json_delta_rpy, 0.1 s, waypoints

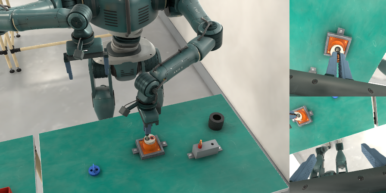R 378 -175 290, 0 0 -100, 0 -100 0, 110. L 511 -2 110, 0 0 -100, -100 -9 0, 6. Base. Camera 1252 -157 958, -72 14 -67, 20 98 -1

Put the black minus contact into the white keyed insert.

{"left": {"position": {"x": 0.0, "y": 0.0, "z": -4.0}, "rotation": {"roll": -0.1, "pitch": 0.3, "yaw": 0.8}, "grip": 0.00}, "base": {"forward": -0.4, "left": 0.1, "turn_left": 0.0}}
